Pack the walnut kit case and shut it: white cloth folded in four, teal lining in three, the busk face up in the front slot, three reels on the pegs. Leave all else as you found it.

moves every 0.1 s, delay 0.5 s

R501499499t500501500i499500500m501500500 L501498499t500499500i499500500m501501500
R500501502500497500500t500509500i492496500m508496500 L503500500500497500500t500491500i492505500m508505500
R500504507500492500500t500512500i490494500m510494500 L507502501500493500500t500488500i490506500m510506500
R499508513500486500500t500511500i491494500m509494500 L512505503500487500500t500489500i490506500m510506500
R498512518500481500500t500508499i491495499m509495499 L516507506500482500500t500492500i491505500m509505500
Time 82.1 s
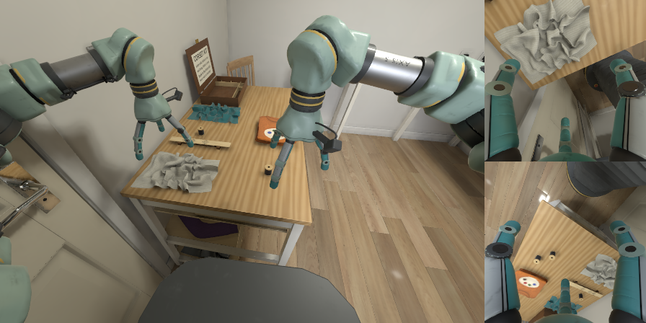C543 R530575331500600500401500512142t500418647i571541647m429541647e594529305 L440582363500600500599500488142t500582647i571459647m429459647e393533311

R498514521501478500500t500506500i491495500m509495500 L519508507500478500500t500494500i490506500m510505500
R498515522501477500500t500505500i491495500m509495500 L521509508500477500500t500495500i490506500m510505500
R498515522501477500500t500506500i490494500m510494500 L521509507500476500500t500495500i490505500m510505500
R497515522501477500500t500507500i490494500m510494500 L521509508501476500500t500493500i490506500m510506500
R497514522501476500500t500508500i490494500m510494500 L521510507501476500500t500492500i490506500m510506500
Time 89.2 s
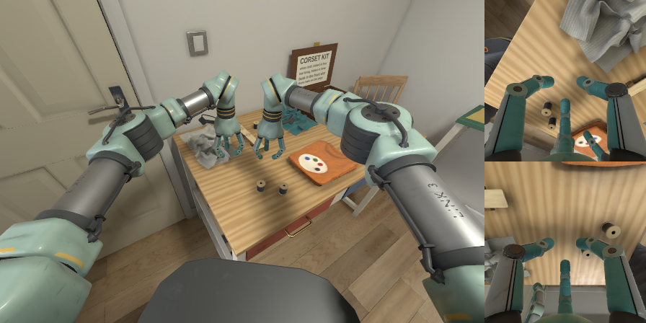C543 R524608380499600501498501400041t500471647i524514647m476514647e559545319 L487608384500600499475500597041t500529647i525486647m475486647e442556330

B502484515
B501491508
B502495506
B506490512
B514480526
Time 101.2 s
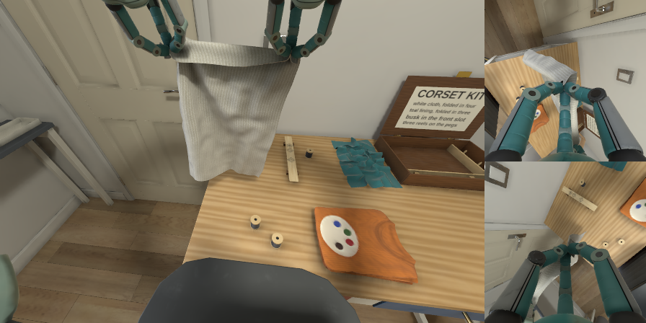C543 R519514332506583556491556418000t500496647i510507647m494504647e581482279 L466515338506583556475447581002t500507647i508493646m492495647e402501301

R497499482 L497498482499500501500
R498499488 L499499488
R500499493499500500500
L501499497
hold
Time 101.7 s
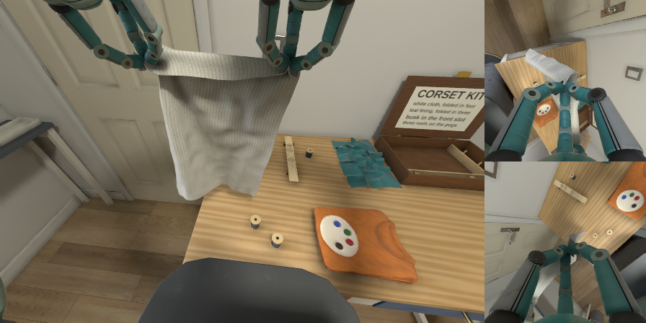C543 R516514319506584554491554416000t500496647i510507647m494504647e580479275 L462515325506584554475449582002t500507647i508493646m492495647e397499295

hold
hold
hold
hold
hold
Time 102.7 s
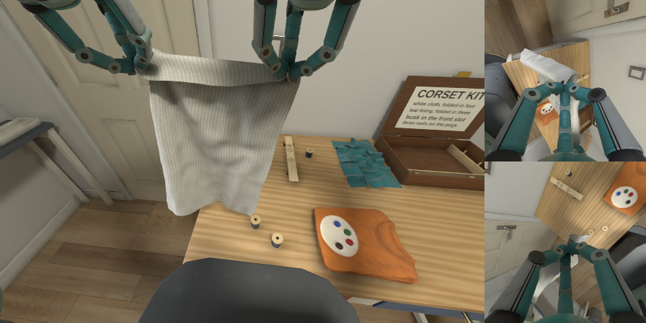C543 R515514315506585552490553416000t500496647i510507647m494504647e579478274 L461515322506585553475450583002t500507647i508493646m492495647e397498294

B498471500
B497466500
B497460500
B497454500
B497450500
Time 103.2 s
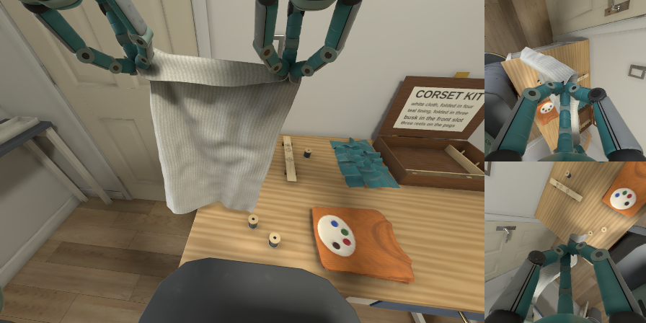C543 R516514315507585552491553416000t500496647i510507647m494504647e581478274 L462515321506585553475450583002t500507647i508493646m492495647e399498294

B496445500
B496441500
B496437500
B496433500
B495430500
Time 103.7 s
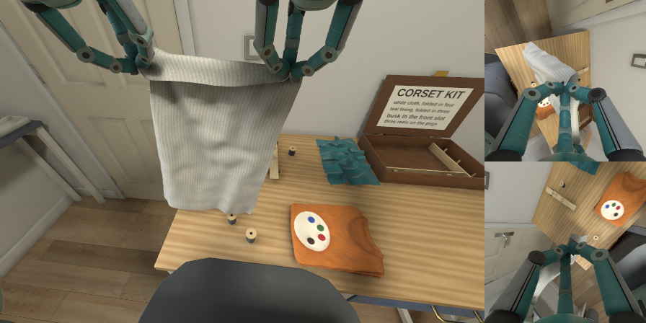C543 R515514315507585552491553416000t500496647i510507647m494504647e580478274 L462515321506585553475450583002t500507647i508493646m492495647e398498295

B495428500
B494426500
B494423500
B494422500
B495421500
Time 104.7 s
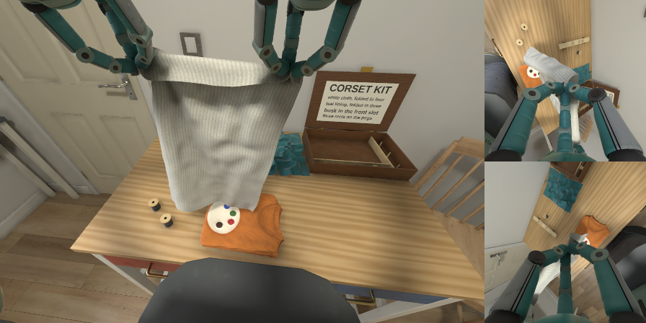C543 R515514315506585552490553416000t500496647i510507647m494504647e583478274 L462515321506585553475450583002t500507647i508493646m491495647e401498294

B495427500
B495430500
B495433500
B496436500
B496440500
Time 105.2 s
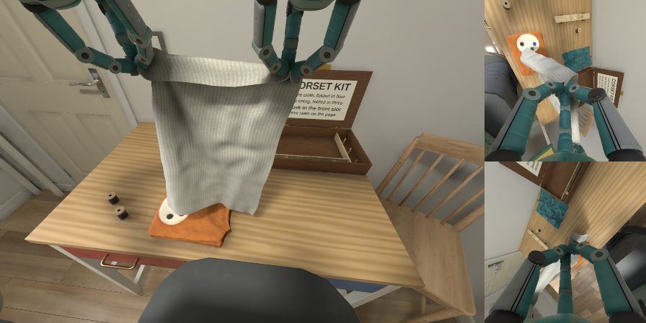C543 R515514315506585552490553416000t500496647i510507647m494504647e583478274 L462515321506585553475450583002t500507647i508493646m491495647e401498294

B496444500
B496449500
B497454500
B497460500
B498465500
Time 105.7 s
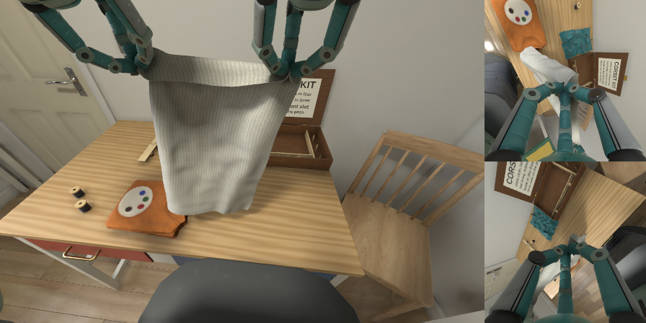C543 R515514315506585552490553416000t500496647i510507647m494504647e582478274 L462515322506585553475450583002t500507647i508493646m491495647e400498294

B498470500
B499476500
B499482500
B499488500
hold
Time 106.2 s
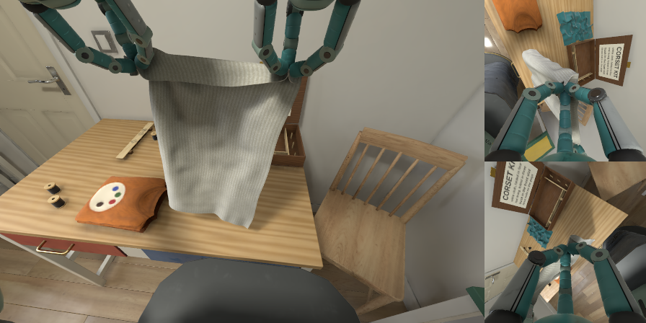C543 R515515315506585552490553416000t500496647i510507647m494504647e580478274 L462515322506585553475450583002t500507647i508493646m491495647e398498294

hold
hold
hold
hold
hold
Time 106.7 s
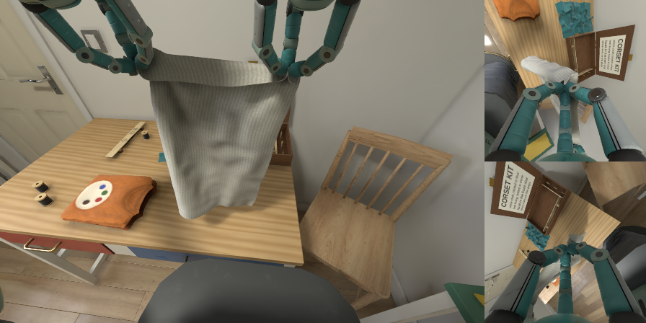C543 R515515315506585552490553416000t500496647i510507647m494504647e578478274 L462515322506585553475450583002t500507647i508493646m491495647e396498294

hold
hold
hold
hold
hold
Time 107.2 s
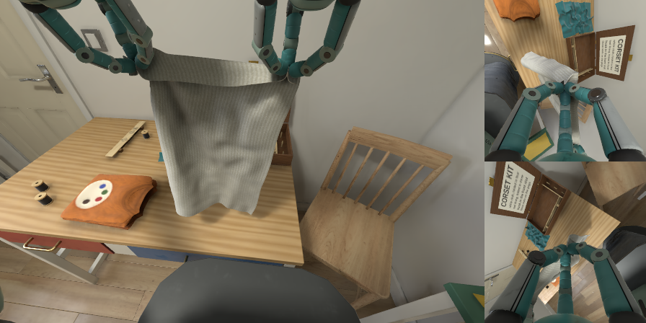C543 R515515315507585552490553416000t500496647i510507647m494504647e579478274 L462515322506585553475450583002t500507647i508493646m491495647e397498294

hold
hold
hold
hold
hold
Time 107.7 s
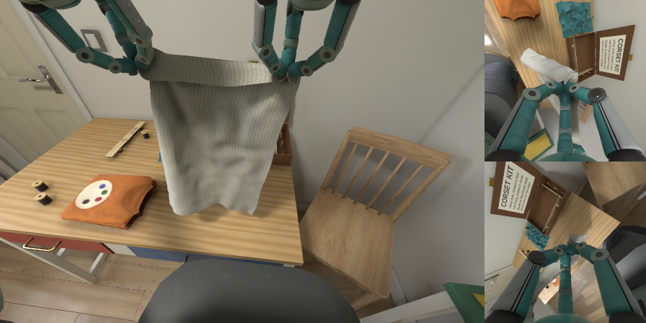C543 R515514315506585552490553416000t500496647i510507647m494504647e579478274 L462515321506585553475450583002t500507647i508493646m491495647e397498294

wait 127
R497504500 L497506499
R492509501499500500500 L492514501499500500500
R488514502 L488521502
R485515503498500500500 L486523503498500500500
R485515503 L486523502
R486515503499500501500 L487523502498500500500
R489516505499500501500 L489524504498500500500
R492519509498500501500 L492526509498500501500
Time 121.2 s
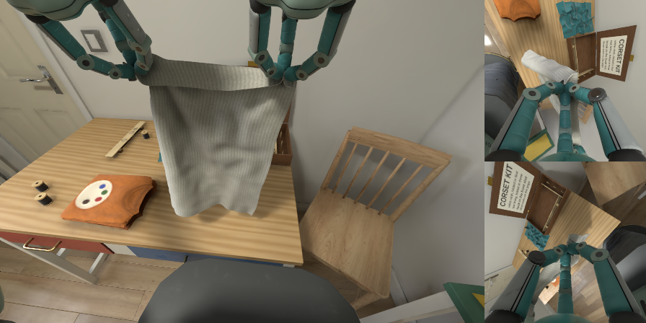C543 R513517316506585552490552415000t500496647i510507647m494504647e577479277 L459519322506585552475451583002t500507647i508493646m491495647e394501295

R496524518497500501500 L496529518497500501500
R500530526497500500500 L500531526497500501500
R503532531497500501500 L503532531497500500500
R505533533497500501500 L504533533497500500500
R505533532497500501500 L504533533497500500500
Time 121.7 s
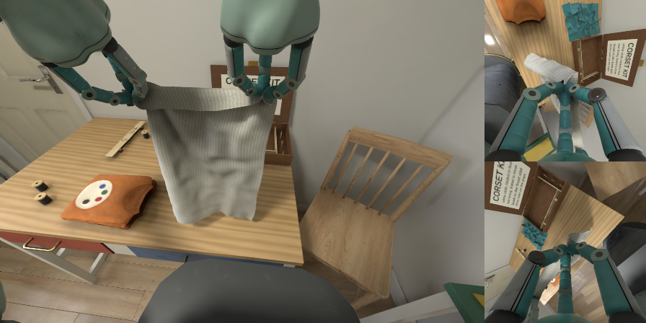C543 R507524318506586550490550414000t500496647i510507647m494504647e573482282 L454530324506586550475453585002t500507647i508493646m491495647e389510297

R505532532497500500500 L505532532497500501500
R505532532497500500500 L505532532497500501500
R505532532497500500500 L505532532497500501500
R505533533497500501500 L504533533497500500500
R505533533497500501500 L505533533497500500500
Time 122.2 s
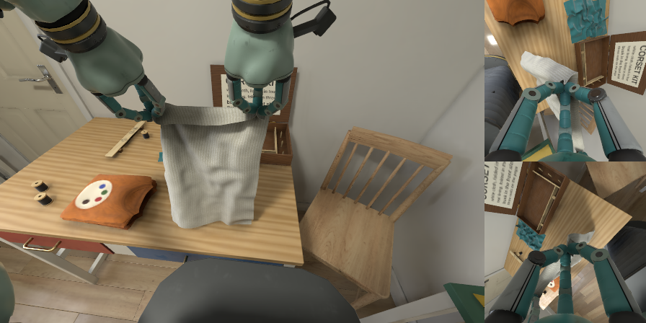C543 R507538331505589545489545412000t500496647i510507647m494504647e573491292 L454544337506589545476457587002t500507647i508493646m491495647e388520302

R505533533497500501500 L505532533497500500500
R505533533497500500500 L505532532497500500500
R505533532497500500500 L504532532497500500500
R505532532497500500500 L504532532497500501500
R504530530498500501500 L504530530
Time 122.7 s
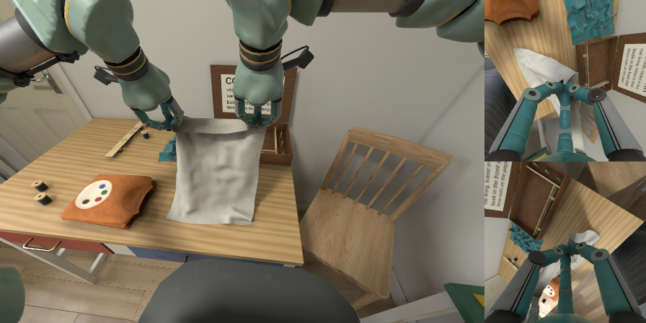C543 R509553345505591540489541409000t500496647i510507647m494504647e573502301 L456559351505591541476462589002t500507647i508493646m491495647e391529308

R504527527498500501500 L504527527498500501500
R504520520 L504520520
R503514513499500500500 L503513514499500500500
R502506506 L502506506
hold
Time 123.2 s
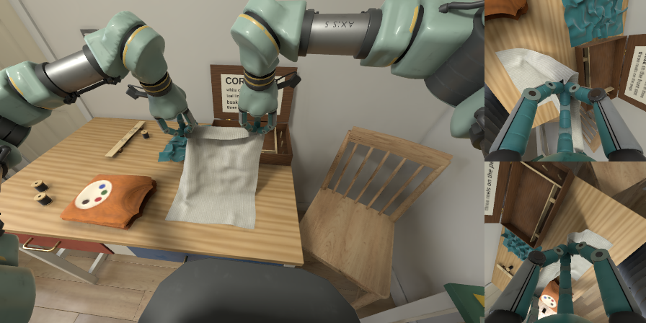C543 R511568359505593536489536407000t500496647i510507647m494504647e571513307 L458573366504593536476466591002t500507647i508493646m491495647e395538314

hold
hold
hold
R501499499
hold
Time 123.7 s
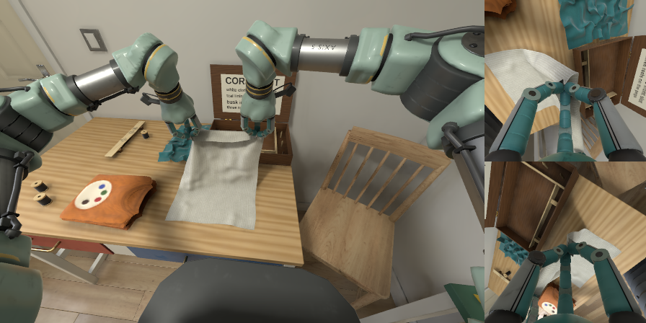C543 R511574366504594534489534407000t500496647i510507647m494504647e570518310 L458580372504594534476468592002t500507647i508493646m491495647e398541316

R501499499
hold
hold
R501499499
hold
hold
R501498499
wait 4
R496506506 L495506506
R491513512 L490513513
R487523513 L486523515
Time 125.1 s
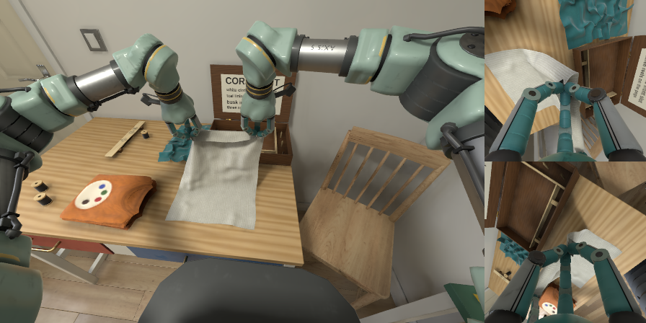C543 R511574366504594534489534407000t500496647i510507647m494504647e570518310 L458580372504594534476468592002t500507647i508493646m491495647e398541316

R486529507 L485528509
R489534493 L488531494
R493536478 L492531480501500500500
R495537468 L495531470502500500500
R496537465501500500500 L496532467
R496538465501500500500 L496532467
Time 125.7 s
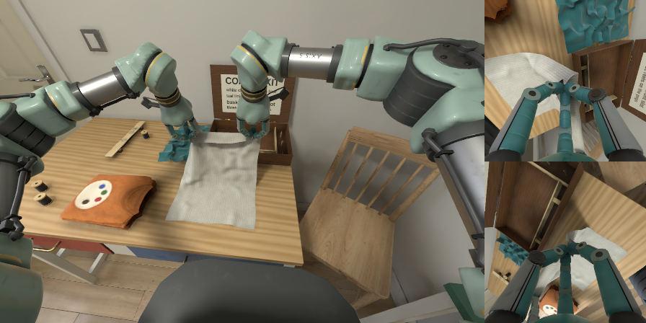C543 R508581370504594534489534407000t500496647i510507647m494504647e565523312 L454586376504594534476468592002t500507647i508493646m491495647e397546315

R496538466 L496533468
R496538466501500500500 L495533469501500500500
R496538466 L496533468
R495538465 L496532468
R496538465501500500500 L496532467
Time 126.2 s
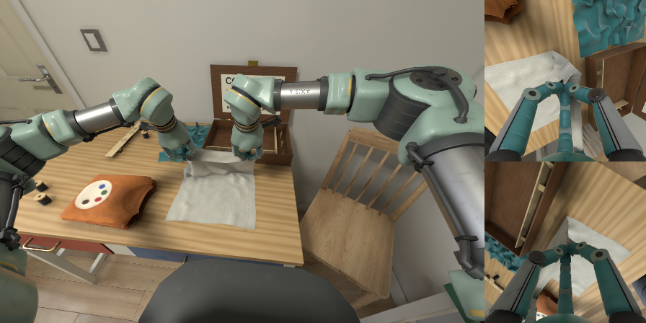C543 R504597359505594535489535407000t500496647i510507647m494504647e567531314 L451601366504593536476466591002t500507647i508493646m491495647e389555310

R495537465 L496532468
R496536467 L496531469500500500500
R496531471 L497528473
R498527476 L497524476
R499522479 L498520480
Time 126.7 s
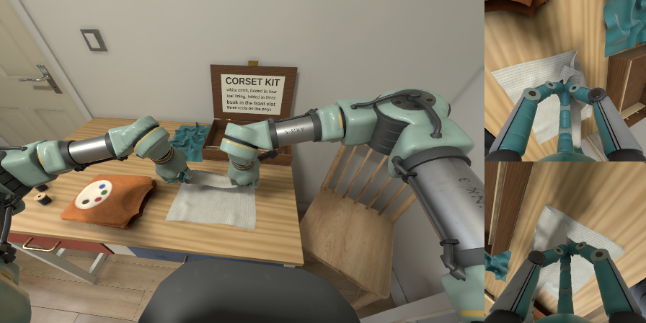C543 R502614345505593536489537408000t500496647i510507647m494504647e567540316 L449615353504593537476465591002t500507647i508493646m491495647e382563304

R500518482 L499518482
R500511488 L500512488
R500505494 L500505493501500500500
hold
hold
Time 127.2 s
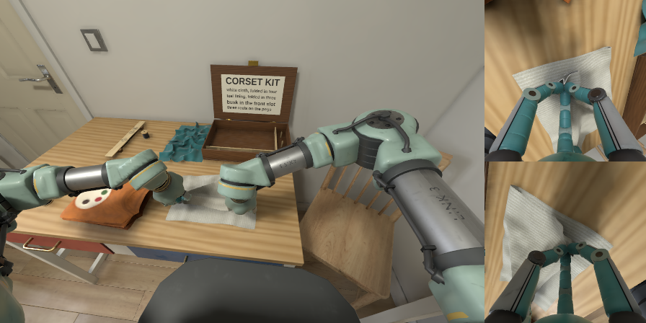C543 R501628333505593537489537408000t500496647i510507647m494504647e564549317 L447627342504593537476465591002t500507647i508493646m491495647e379569298

hold
hold
hold
hold
R501499499501500500500 L501499500
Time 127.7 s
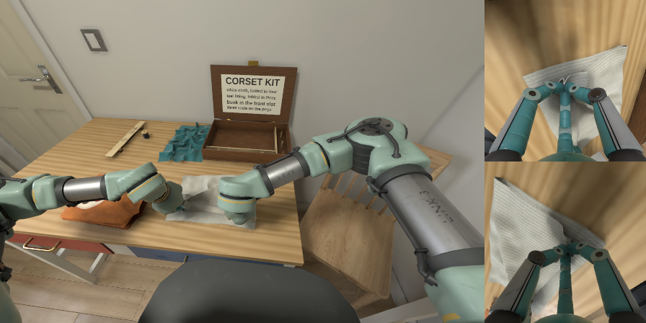C543 R500631331505593537489537408000t500496647i510507647m494504647e563552318 L447631339504593537476465590002t500507647i508493646m491495647e378571297

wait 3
L500498499
Rt500513491i483488488m516490488 Lt500487492i484511489m517510488
R501498499t500495497i498497496m500499496 Lt500504497i500503496m502501496
Rt500479499i514507499m483509499 Lt500521500i516493500m485491500
Rt500476500i519510500m478513500 Lt500523500i521490500m481488500
Rt500475501i520512502m478514502 Lt500523501i521488502m480487502
Rt500487500i511506501m488508501 Lt500511500i511494501m489493501
Rm496503501 Lt500504500
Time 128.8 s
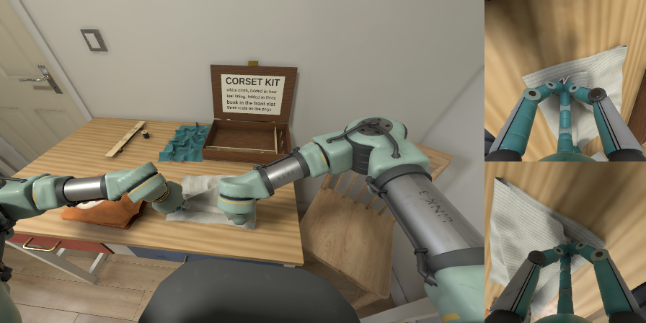C543 R500631331505593537489538408000t500495647i510507647m494504647e562552318 L447631339504593537476465590002t500507647i508493646m491495647e378571297

Li503499501m499500500
Li503498501
hold
R500497499i499500500 L501497499
R500494498 L500494498
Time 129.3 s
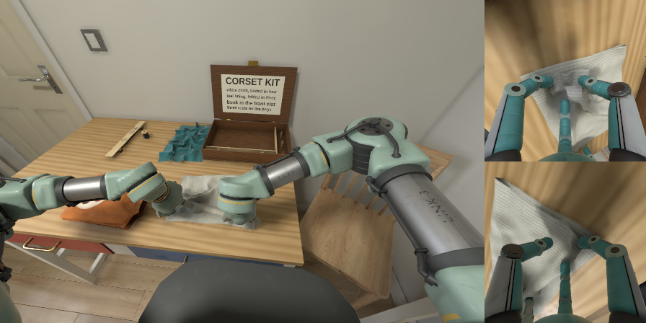C543 R500631331505593537489538408050t500467646i529517647m471517646e562551318 L447631340504593538476464590049t500534646i527484646m472483647e378571297

R500489497 L500489497i503498501
R500485496 L500485496
R500476495 L501476495i499500500
R500466494 L501466495500501500500
R497462495498500501500 L504462500499505501500
R492467497496500501500 L509466507497512503500
R488477499495500501500 L514477514496518504500
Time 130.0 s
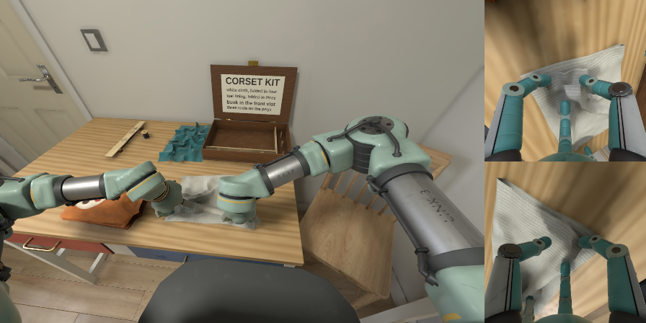C543 R500628330505593537489538408050t500467646i528517646m471517647e562550318 L447628339504593537476465590051t500534647i530483647m471484647e377570297

R485487500494500500500 L516486518495521505500
R484492501494500500500 L516492520496522505500
R484495501494500501500 L516494520496522505500
R484495500494500501500 L517495520496522505500
R484495500494500501500 L517494520496522504500
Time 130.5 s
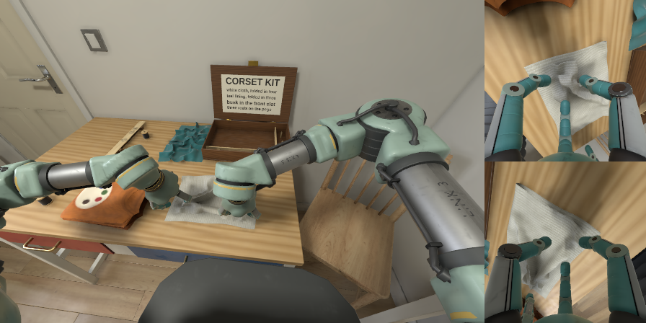C543 R498616329504594535489535407050t500467646i528517646m472517647e562541317 L448616340506593535484466593051t500534647i529483647m471484647e379563300

R484495501494500501500 L517494520495522505500
R484495501494500501500 L516494520495522505500
R484495501494500501500 L517495520496523505500
R485495501494500501500 L517495520496523504500
R485495501494500501500 L517495520496523504500
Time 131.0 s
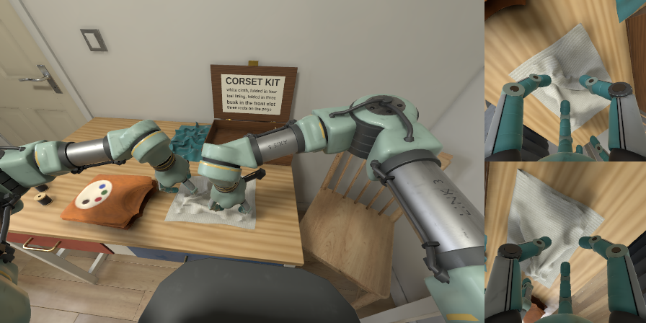C543 R491613329503596526489527404050t500467646i528517646m472517647e557541317 L455613348509596526517472595051t500534647i529483647m471484647e386559307

R485495500494500501500 L517494520496522505500
R484495500494500501500 L517494520496522505500
R484495501494500501500 L517495520496522505500
R484495501494500501500 L517495520496522505500
R484495501494500501500 L517495520496522505500
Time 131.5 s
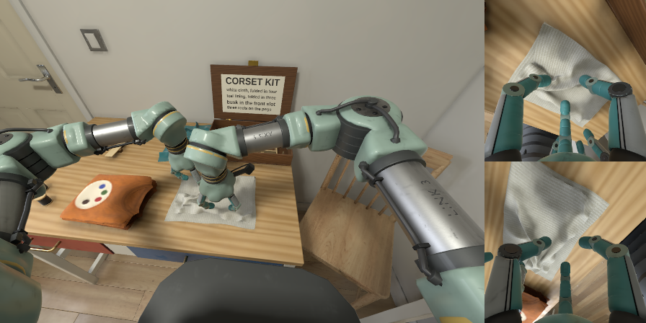C543 R483612330502599516488517402050t500467646i528517646m472517647e551542317 L463612358509598515552482583051t500534647i529483647m471484647e396555315

R485495501495500501500 L517495519496522505500
R485495501495500501500 L517494519496522505500
R487495501495500501500 L515495516496519504500
R490496500496500501500 L512495513497515503500
R494497500 L508497507499509502500
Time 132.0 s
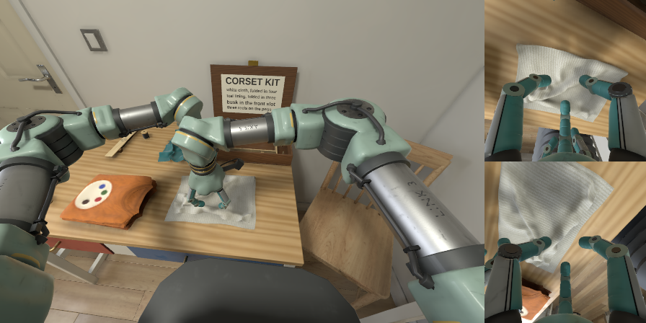C543 R477610331501600508488508401050t500467646i528517646m472517647e545543317 L469610366506600507576491565051t500534647i529483647m471484647e409550322

R497498499499500500500 L504498503500505501500
hold
hold
hold
R502501499 L501500498
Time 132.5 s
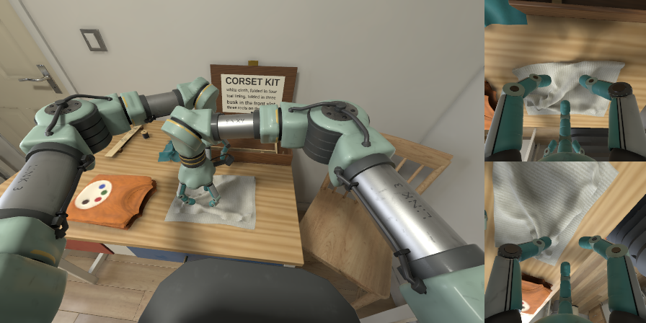C543 R471609331500600500488500401050t500467646i528517646m472517647e539543316 L475609373501600500591499541051t500534647i529483647m471484647e421546327

R501510499 L500509497
R499520499 L498520496
R497531500 L497532495
R496537500 L496539494
R498538499 L497539495
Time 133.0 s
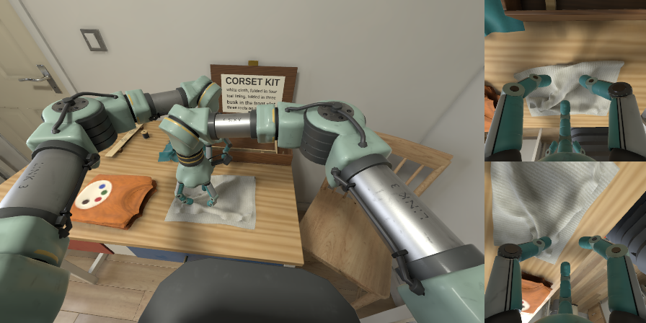C543 R470609331500600500488500401050t500467646i528517646m472517647e538543316 L475609374501600500592499539051t500534647i529483647m471484647e422546327

R499535499 L498535496
R500530499 L500530498
R501523499 L501525498
R501515499 L501517499
R501508498 L500509498
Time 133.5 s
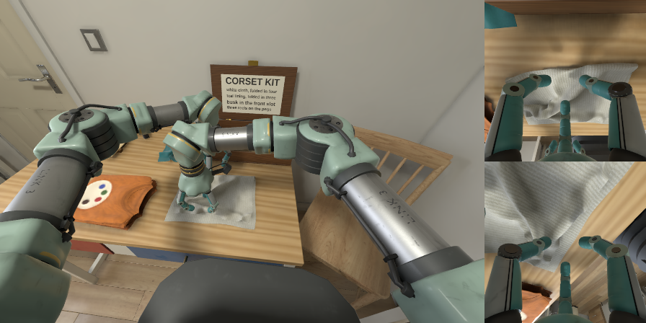C543 R469623331500600500488500401050t500467646i528517646m472517647e537552316 L474624372501600500592500539051t500534647i529483647m471484647e420554327

R501504498 L500504499
R501502498
R501502499 L501502499
R501502499 L501503498
R501503500
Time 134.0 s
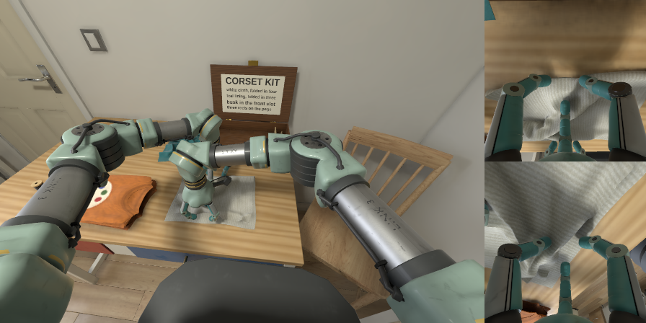C543 R469632332500600500488500401050t500467646i528517646m472517647e536558316 L474632372501600500592499539050t500533646i529483647m471484647e421560326

R501503499
R501504500 L500502499
R501503499 Li500501499
Rt500500501
Ri500500501 Li500501500
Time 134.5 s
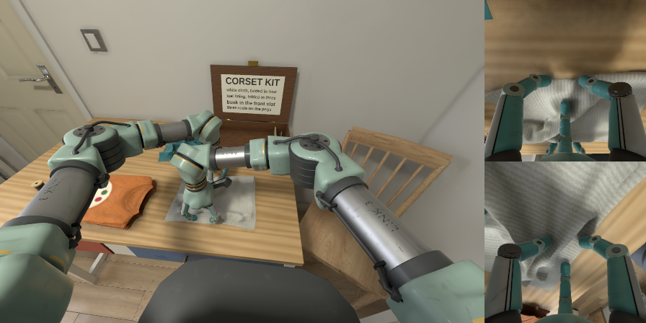C543 R469633332500600500488500401050t500467646i528517646m472517647e536559316 L474633372501600500592499539050t500533646i529483647m472484646e421561327

Lt500500501
Rm499499500 Li500500501
hold
R501503500t500505500i496498500m503497500 Lt500495500i496502500m503502501
Ri496497500m504497500 L501502497t500494500i495502500
R501502501t500505500i496497500 L500502496t500494499m504502500
R501502501t500505500i496497500m504498500 L500503495t500494500i495502500m505503500
R502502502t500505500i496497500m504498500 L500502495t500494500i496503500
Rt500505500i496497500m504498500 L500502495i496503500m504503500
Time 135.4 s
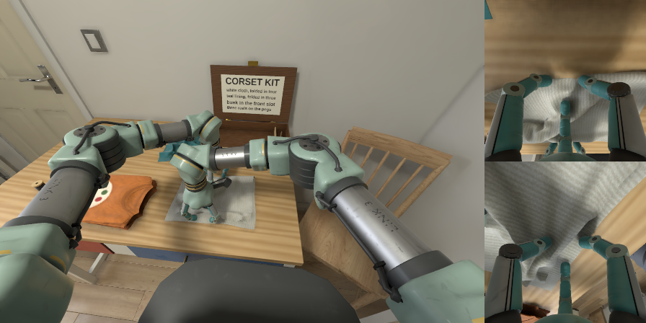C543 R469633332500600500488500401049t500467647i528517647m472516646e535559316 L474633372501600500592499539048t500532647i528484647m472484646e421561327

R502501501t500505500i496497500m504498500 L499502494t500494500i496503500m504503500
R501502501t500505500i496497500m504498500 L499503494t500494500i495503500m504503500
R501502502t500506500i496498500m504498500 L499502494i495502500
R501502501t500506500i496498500m504498500 L500503494t500495500i495503500m504502500
R501502501t500505500i496498500m504497500 L500503494t500495500i495503500m504502500
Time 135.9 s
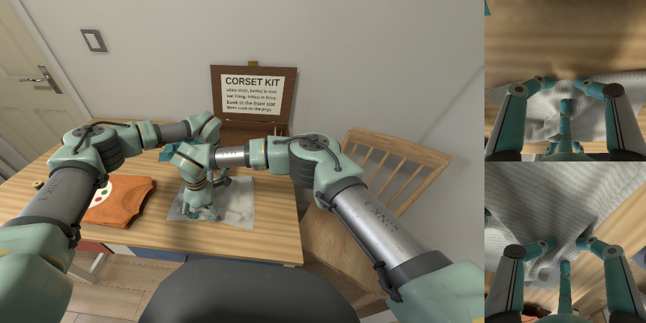C543 R469633333500600501488501401036t500474647i522513646m477513646e535559316 L474633371501600500592499539034t500523647i522488647m477486646e420561327

R501502501t500500499i496497500m504497500 L500502494t500495500i495503500
R501502501t500499500i496497500m504497500 L499503494t500495500i495503500m503502501
Ri496497500m504497500 L499503493t500495500i495503500m503502501
R501501501i496498500m504498500 L500503493t500494499i494503499m504503500
R501502502i495498500m505498500 L500503494t500494499i494503499m504503500
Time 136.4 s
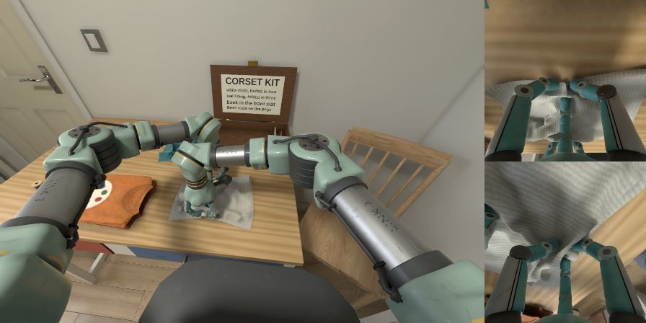C543 R469633335500600501488501401025t500480647i517510647m482511646e535559316 L473633370501600500592499539022t500516647i516491647m481489646e418561326

Ri497499500m505497500 Lt500499499i494503499m505503500
Rt500503499i495498498m505498498 Li498501499
Rt500510496i487493493m513493493 Lm505503500
Rt500516493i481489488m518490488 Lt500494498i492504496m506503497
Rt500515493i481489488m518490488 Lt500488494i484508491m512506492
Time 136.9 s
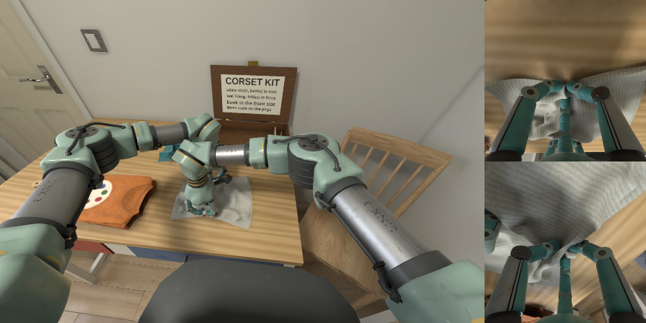C543 R469633335500600500488500401018t500480646i514507647m486508647e535559316 L473633368501600501592499539011t500510647i511493648m485492647e417561326

R501500498 Lt500483491i477512485m519510487
Lt500483490i477513484m519510487
hold
L500502497t500484491
R501493498 L500495497
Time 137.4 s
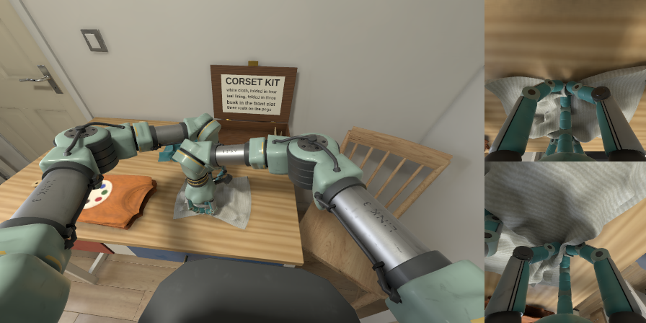C543 R469633336500600500488500401006t500485645i508505645m491504645e535560316 L473633368501600500592499539008t500510647i511494647m488494647e417561326

R501484498 L500486497499500501500
R501473499 L500475498
R501465499 L501467499
R502465499 L501466499
R501469498 L501470499
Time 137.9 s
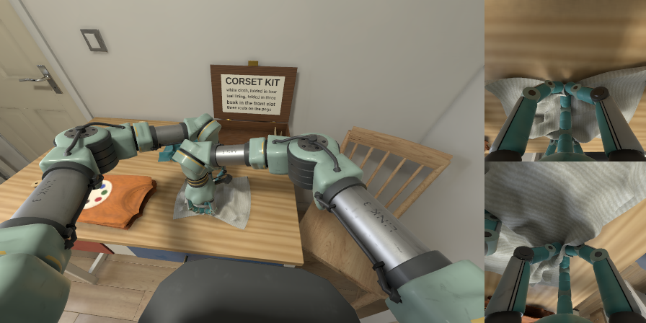C543 R469633336500600500488500401006t500486645i507504645m491503645e535559316 L473633367501600500592499539005t500509646i509494647m489495645e417561326

R501479498 L501479498
hold
hold
hold
L501498499500500501500
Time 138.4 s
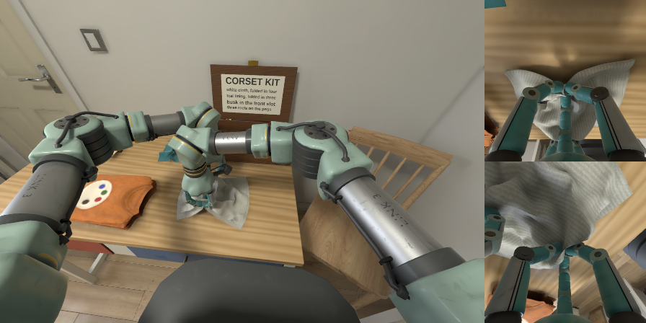C543 R469621336500600500488500401005t500486644i507504645m490503645e536551316 L473621367500600500592500539005t500508646i509494647m489495645e417553326

hold
hold
R502492498500499500500 L500492500500499500500
R503482496500497500500 L499481501500497500500
R505467494500494500500 L498466504500494500500
R507456493500491500500 L498454505501491500500
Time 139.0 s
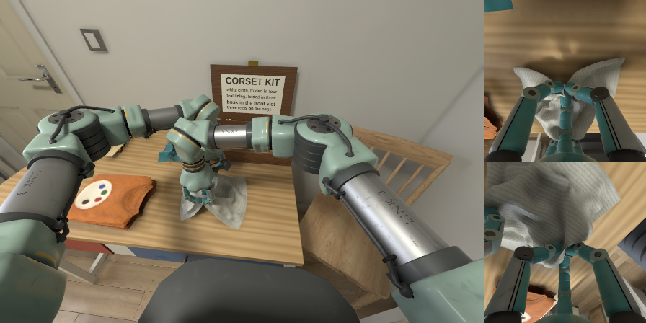C543 R469618335500600500488500401005t500486644i507504645m490503645e536549316 L473619367500600500592501539005t500508646i509494647m489495645e417551326

R515450494500487500500 L500447506501487499500
R524449497500484499500 L504446505501483499500
R533452502500481498500 L509450505500480498500
R539457505500478498500 L513456505500478498500
R541463508500477498500 L514462504500477498500
